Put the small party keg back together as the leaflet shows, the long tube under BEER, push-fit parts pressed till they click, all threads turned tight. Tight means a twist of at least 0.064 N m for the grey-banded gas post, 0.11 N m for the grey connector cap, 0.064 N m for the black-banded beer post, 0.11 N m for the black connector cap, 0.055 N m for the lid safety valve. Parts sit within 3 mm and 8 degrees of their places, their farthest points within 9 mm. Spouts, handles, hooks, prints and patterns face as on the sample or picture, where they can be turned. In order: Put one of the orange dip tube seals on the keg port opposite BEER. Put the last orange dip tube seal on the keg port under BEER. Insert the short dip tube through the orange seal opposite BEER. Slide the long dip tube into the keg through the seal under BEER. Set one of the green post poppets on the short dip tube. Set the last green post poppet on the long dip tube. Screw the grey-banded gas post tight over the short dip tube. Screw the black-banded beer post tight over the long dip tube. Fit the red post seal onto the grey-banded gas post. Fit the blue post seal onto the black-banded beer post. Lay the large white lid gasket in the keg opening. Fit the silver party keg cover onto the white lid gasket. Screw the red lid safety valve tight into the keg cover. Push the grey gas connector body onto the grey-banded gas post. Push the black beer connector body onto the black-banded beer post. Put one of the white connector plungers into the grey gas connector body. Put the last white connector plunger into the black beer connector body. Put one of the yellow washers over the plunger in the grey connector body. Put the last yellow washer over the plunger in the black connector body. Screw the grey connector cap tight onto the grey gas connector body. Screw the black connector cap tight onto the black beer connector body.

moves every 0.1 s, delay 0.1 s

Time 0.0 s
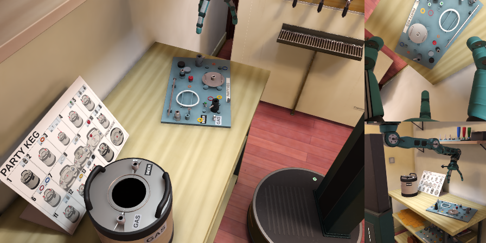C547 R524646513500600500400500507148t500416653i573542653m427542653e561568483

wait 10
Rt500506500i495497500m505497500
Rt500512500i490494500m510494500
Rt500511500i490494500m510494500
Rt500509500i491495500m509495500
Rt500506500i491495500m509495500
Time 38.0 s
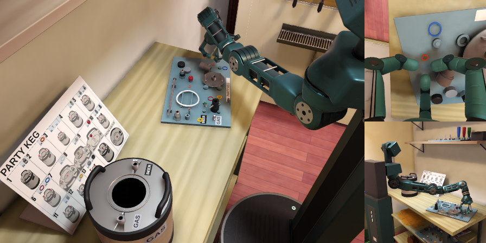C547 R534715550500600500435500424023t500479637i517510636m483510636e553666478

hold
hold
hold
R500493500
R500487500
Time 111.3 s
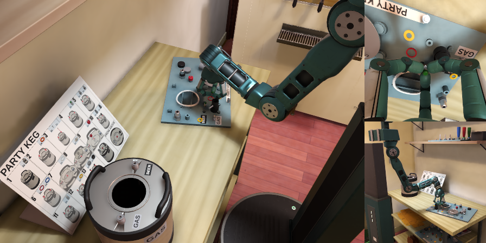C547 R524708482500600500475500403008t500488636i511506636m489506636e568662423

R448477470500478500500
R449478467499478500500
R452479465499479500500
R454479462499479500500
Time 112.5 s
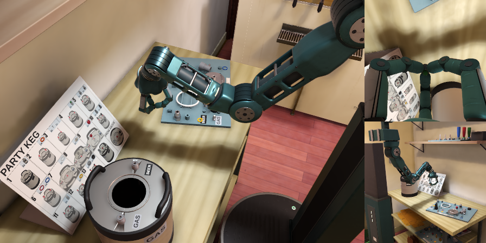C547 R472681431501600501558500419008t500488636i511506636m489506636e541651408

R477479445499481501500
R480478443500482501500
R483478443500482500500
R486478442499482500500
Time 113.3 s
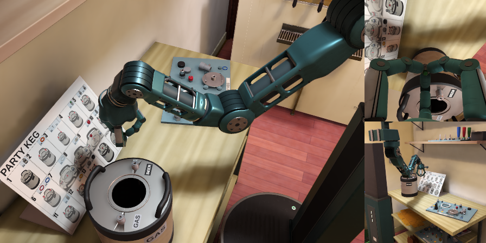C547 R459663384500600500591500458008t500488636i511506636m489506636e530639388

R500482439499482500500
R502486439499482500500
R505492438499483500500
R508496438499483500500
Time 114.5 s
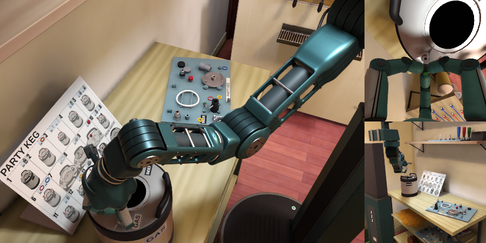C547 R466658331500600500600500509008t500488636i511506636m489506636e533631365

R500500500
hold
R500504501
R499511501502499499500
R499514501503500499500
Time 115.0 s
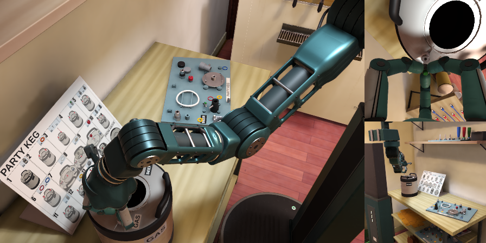C547 R466659331500600500600500509008t500488636i511506636m489506636e533631365

R500513500502500499500i497497497m503497498
R500509500i497497497m503497498
Ri497497497m503497498
Ri497497498m503497498
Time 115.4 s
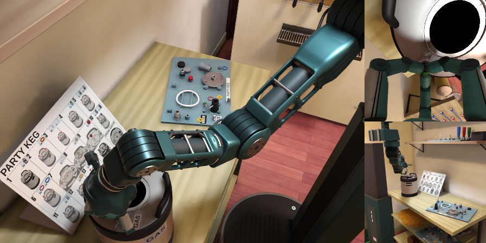C547 R466664331501600503600498509008t500488636i511506636m489506636e533632365

Ri497497498m503497498
Ri497497498m503497498
Ri497497498m503497498
Ri498497498m502498498
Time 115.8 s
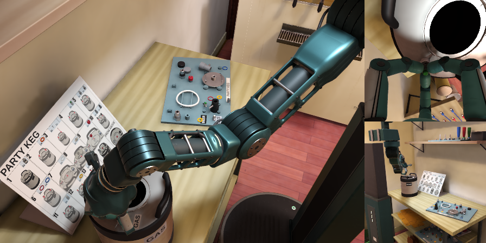C547 R466664331501600502600499509008t500488636i511506636m489506636e533632365

Rt500501500i499499500m501499500
Rt500499500i501500500m499500500
Rt500498500i501501500m499501500
Rt500498500i502501500m498501500
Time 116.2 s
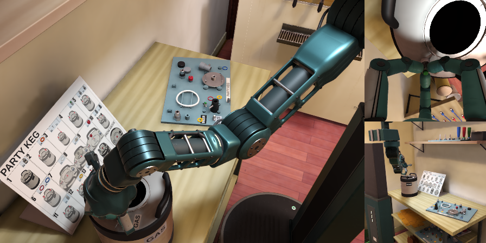C547 R466664331501600503600499509010t500487636i512507636m489507636e533632365

Rt500497500i502501500m498501500
Rt500494500i505503500m495503500
hold
hold
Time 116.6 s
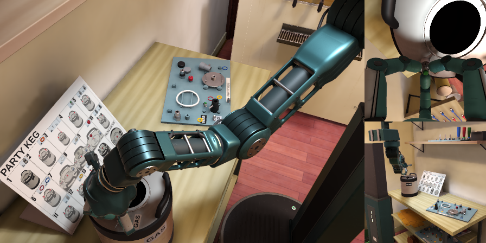C547 R466664331501600503600499509019t500482636i515509636m485509636e533632365

hold
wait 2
R500498501
R499489504500502500500
R497479510500504500500
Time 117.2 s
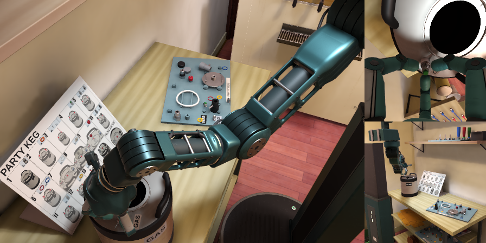C547 R466663332501600503600498509023t500480636i517510636m483510636e533631365

R493478527500511500500
R490484544500517500500
R489493557500522500500
R489499562500525500500
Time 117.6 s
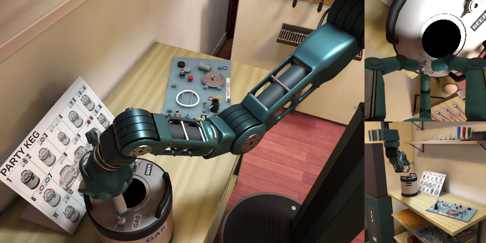C547 R463656344501600502600499491024t500480636i517510636m483510636e529631371

R492506564500526500500
R495511563501526500500
R499517562501525500500
R501519560501525500500
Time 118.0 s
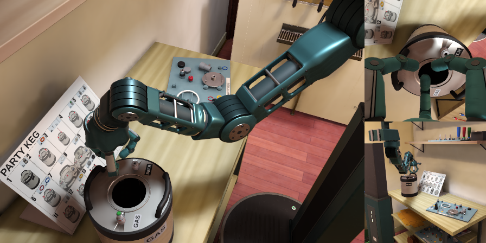C547 R459659370502600501590499456024t500480636i517510636m483510636e528635382

R504522560500525500500
R507522560500526500500
R510522560501526501500
R513522559501526500500
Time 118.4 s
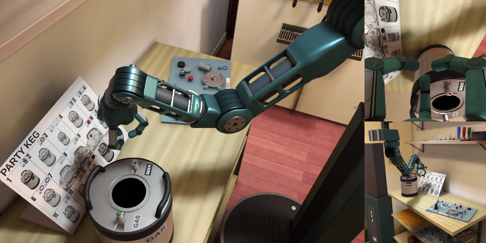C547 R461668395502600500568499427024t500480636i517510636m483510636e530641394

R516522558501526500500
R518522557501526500500
R521522556501526500500
R525522555500527500500
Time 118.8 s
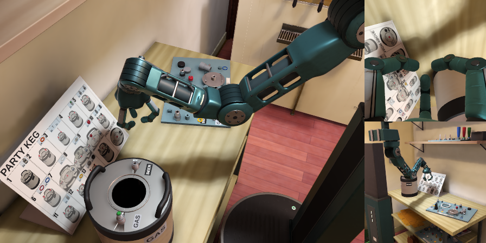C547 R467677419502600500537500407024t500480636i517510636m483510636e534646404

R528522554500528500500
R530522552501528500500
R532522550501528500500
R535522549501528500500
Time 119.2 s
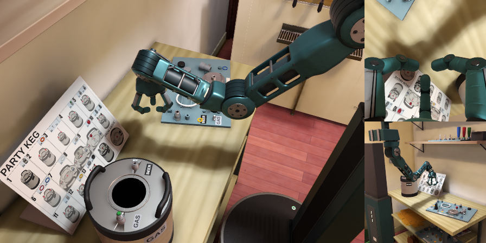C547 R478686441501600500498500400024t500480636i517510636m483510636e540650414

R538522546500528500500
R539522544501528500500
R541521541501529500500
R543521538501529500500
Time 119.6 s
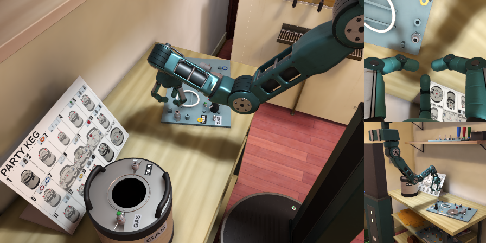C547 R494695460500600499459500409024t500480636i517510636m483510636e547653422

R545521535500529500500
R545520532500528500500
R543520528501526499500
R539521523501523499500
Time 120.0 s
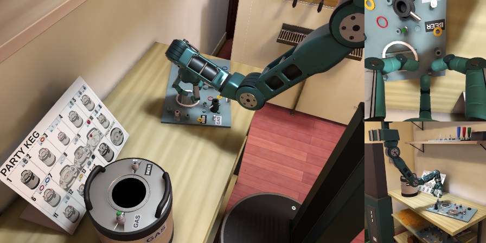C547 R512703474500600499426499433024t500480636i517510636m483510636e555655428

R526524514500516499500
R513524506500508500500
R504516502
R501507500
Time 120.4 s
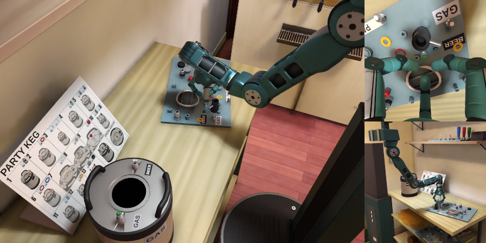C547 R521713480500600499414500448024t500480636i517510636m483510636e558656430

hold
R499500499500500500500
hold
R500501500
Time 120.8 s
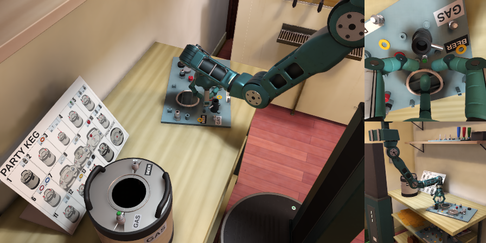C547 R521714479500600500414500448024t500480636i517510636m483510636e558656430

R501508500
R502517499501501500500
R502520499
R501516499
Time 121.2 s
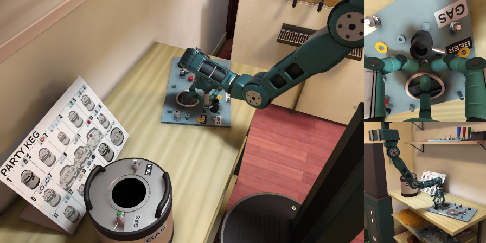C547 R522719479500600500414500449024t500480636i517510636m483510636e558657430

R501509500
hold
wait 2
Rt500505500i496498500m504498500
hold
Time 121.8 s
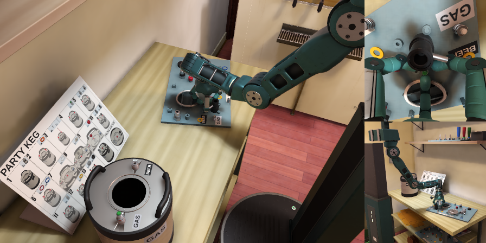C547 R522721479500600501414500449023t500480636i517510636m483510636e558657430

Rt500505500i496498500m504498500
Rt500504500i496497500m504498500
Rt500504500i496498500m504498500
Rt500504500i496497500m504498500
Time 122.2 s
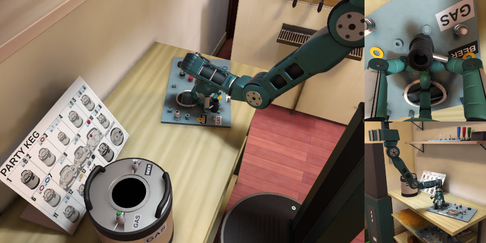C547 R522721479500600501414500449011t500487636i512507637m488507636e558657430

Rt500499500i499500499m501500499
Rt500501498i497498497m503498497
Rt500502497i496498496m504497496
Rt500503498
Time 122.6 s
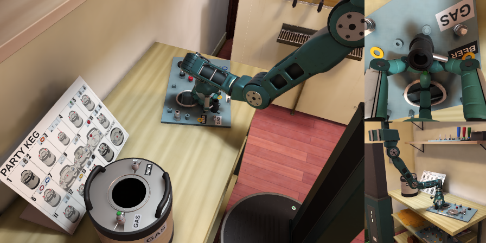C547 R522721479500600501414500449009t500487636i511506636m489506636e558657430

Rt500502499
Ri497498498m503498498
hold
hold
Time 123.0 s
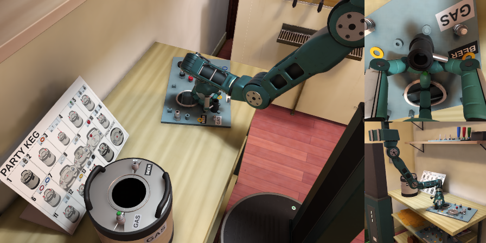C547 R522721479500600501414500449008t500488635i511506636m489506636e558657430

R496489498500498500500
R491479495500494500500
R481475488500486500500
R472478481499480500500
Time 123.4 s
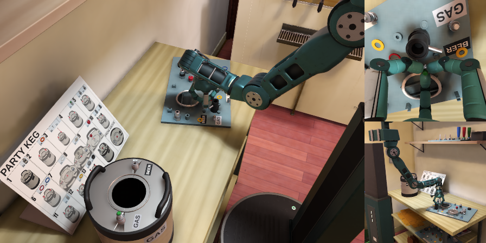C547 R518715477500600501419500441008t500488635i511506636m489506636e558657428

R465478475500475500500
R463478472500473500500
R463478468500472500500
R464477467500472500500
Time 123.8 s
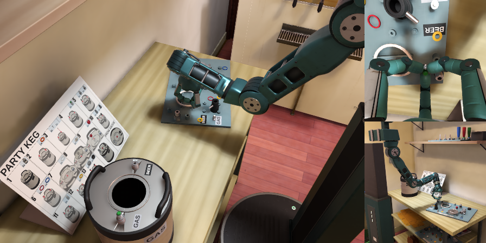C547 R504706466500600501446501416008t500488635i511506636m489506636e553656422

R466477465500472500500
R467477463499472500500
R469477461499471500500
R470477460500472500500
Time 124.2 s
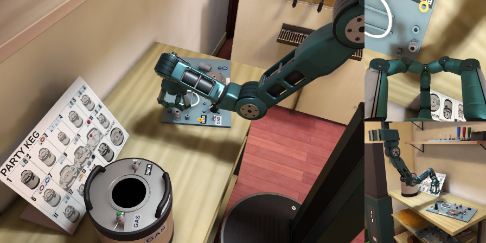C547 R490696450501600500483501401008t500488635i511506636m489506636e549655416

R472477458500472501500
R474476456499472501500
R476475455499472500500
R477476453499472500500
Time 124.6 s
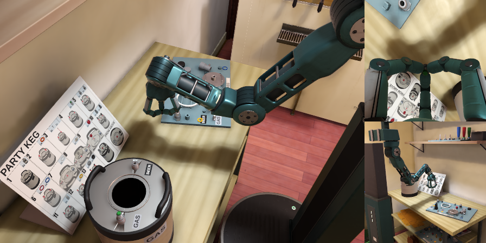C547 R480686432500600501523500403008t500488635i511506636m489506636e545654409

R479476452500472500500
R482475450500472500500
R485475449499472500500
R487475448499472500500
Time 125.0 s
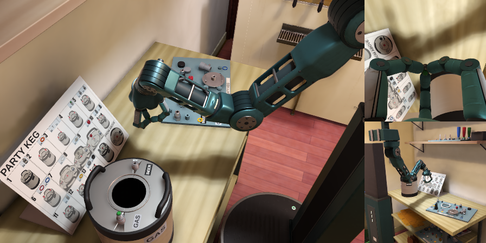C547 R472676412500600501559501420008t500488635i511506636m489506636e540651401

R489475448499472500500
R491475447499472500500
R494475445499472500500
R496475445500473500500
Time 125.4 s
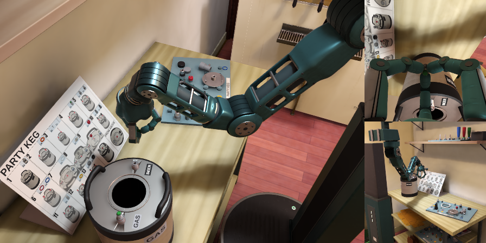C547 R469666390500600501586500449008t500488635i511506636m489506636e537647392

R498476448500474500500
R500480454499477500500
R501488465499482500500
R501497476499488500500
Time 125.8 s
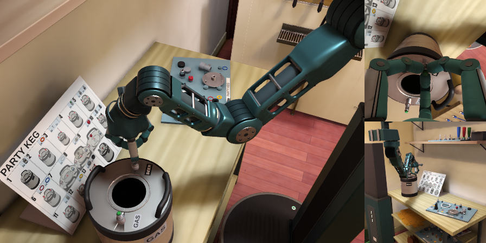C547 R469658371500600501598500480008t500488635i511506636m489506636e534643384

R501502489499494500500
hold
hold
R500500500
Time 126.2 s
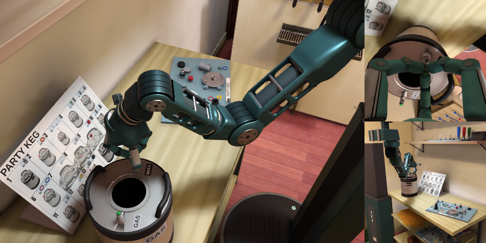C547 R469659368500600500599500485008t500488635i511506636m489506636e535643383

R500501500
R501506500503500501500
R502512501505500501500
R502513501504500501500
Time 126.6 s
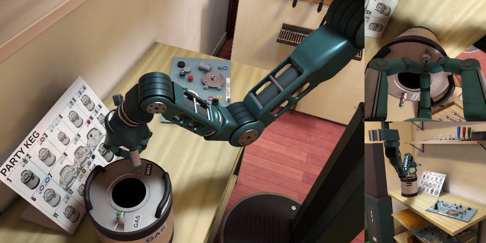C547 R469661368499600503599501485008t500488635i511506636m489506636e536644382

R501510500
R500506500
hold
hold
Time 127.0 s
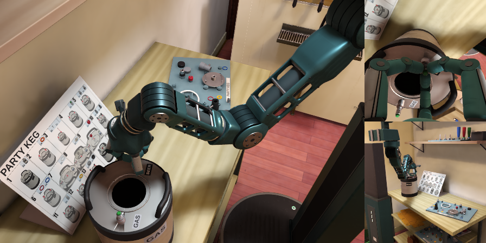C547 R470664368499600505599502485008t500488635i511506636m489506636e538645382

hold
hold
Rt500501499i499499499m501498499
Rt500500501i499500500m501500500
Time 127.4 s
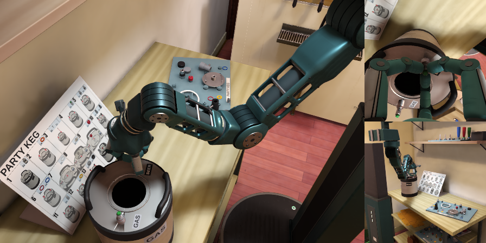C547 R470664368499600505599502485009t500488635i511506636m489506636e538645382

Rt500499500i501500500m499500500
Rt500498500i501501500m498501500
Rt500497499i502501499
Rt500497500i503502500m497502500
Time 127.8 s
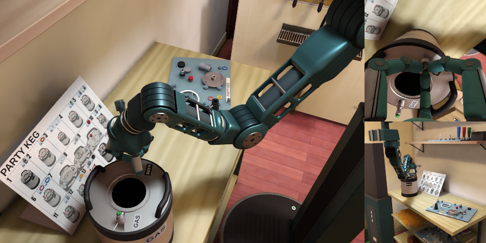C547 R470664368499600505599502485012t500485636i512507636m487507636e538645382

Rt500492500i507504500m493504500
Rt500492501i507504501m493504501
hold
hold
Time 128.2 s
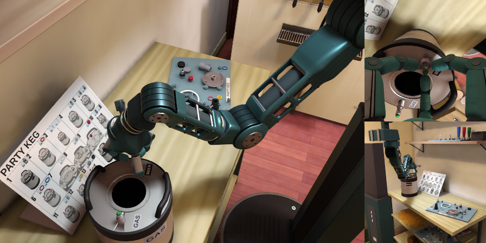C547 R470664368499600505599502485028t500477636i519511636m481511636e538645382

hold
Rm499501500
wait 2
R500494502
R499483505500501500500
R498478517500505500500
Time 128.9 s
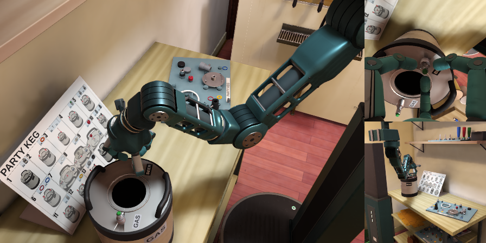C547 R469661369499600505599502484031t500476636i520512636m479512637e536644382

R497482534500510500500
R497495549500513500500
R498507556499515500500
R501519558499516500500
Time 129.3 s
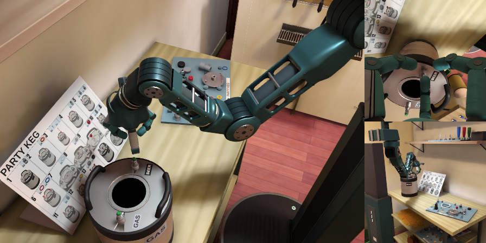C547 R468658386499600504595502468031t500476636i520512636m479512637e534644390

R504526556499515500500
R506530555500515500500
R509531553500515500500
R511531553500515500500
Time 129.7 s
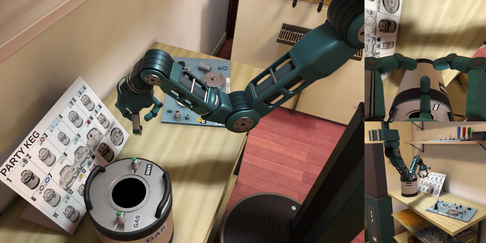C547 R470669409500600503586501448031t500476636i520512636m479512637e539650401

R513531552500515500500
R515531552500515500500
R518531551500516500500
R521530550499516501500
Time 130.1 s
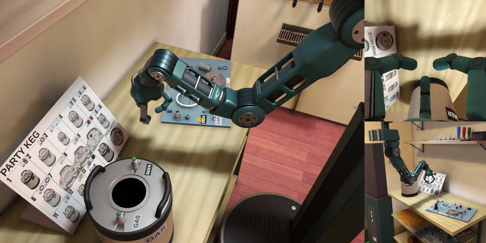C547 R476682430501600502573501431031t500476636i520512636m479512637e546655410

R523531549500516501500
R525531547500515500500
R527530546500515500500
R528530543500515501500
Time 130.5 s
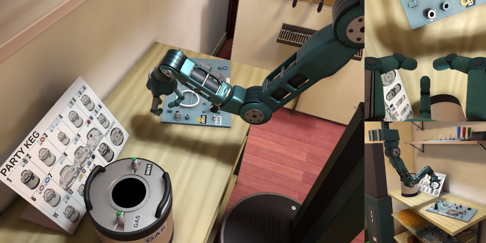C547 R485695450501600500556500417031t500476636i520512636m479512637e554658416

R527530538500514501500
R521529527500510500500
R512527515500506500500
R504521505
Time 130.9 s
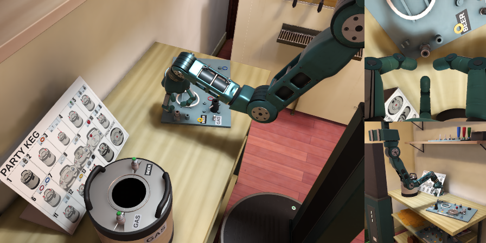C547 R494707462500600499542500409031t500476636i520512636m479512637e560660419

R501511501
hold
hold
R500509499
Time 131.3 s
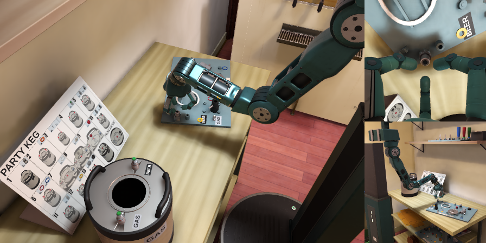C547 R494709462500600500542500409031t500476636i520512636m479512637e561661418

R499518499
R500521500
R499516500
R500510500
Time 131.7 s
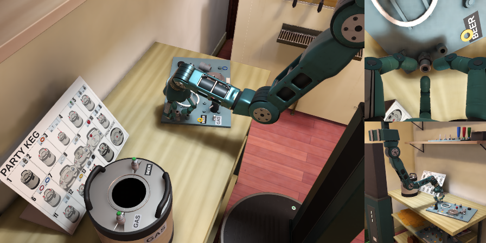C547 R494717462500600500542500409031t500476636i520512636m479512637e561661418

hold
hold
hold
Rt500505500i496497500m505497500
hold
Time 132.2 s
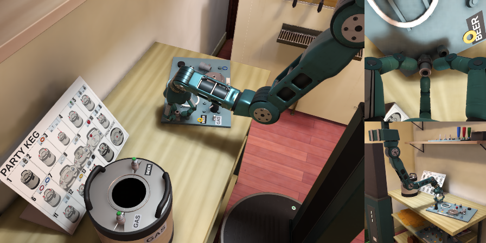C547 R494718462500600500542500409029t500477636i519511637m480511637e561661418

Rt500505500i496497500
Rt500504500i496497500m505497500
Rt500503500i496497500m505497500
Rt500504500i495497500m505497500
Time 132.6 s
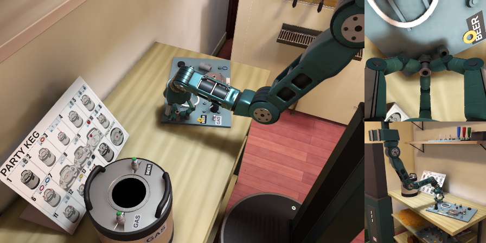C547 R494718462500600500542500409016t500483637i514508637m486508637e561661418

Rt500499499i499500499m501500499
Rt500503498i495497496m505497496
Rt500507495i490494492m510494492
Rt500510494i487493490m513493490
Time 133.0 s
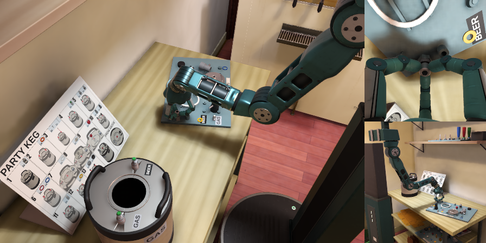C547 R494718462500600500542500409013t500484636i513507636m488507636e561661418

Rm511493491
hold
hold
R497489497500499500500
R493477493500497500500
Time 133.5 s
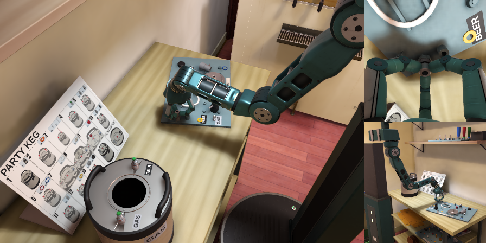C547 R494716462500600500542500409013t500484636i513507636m488507636e561661418

R483470483501492500500
R475470472500488499500
R468469462500485499500
R466467458500483500500
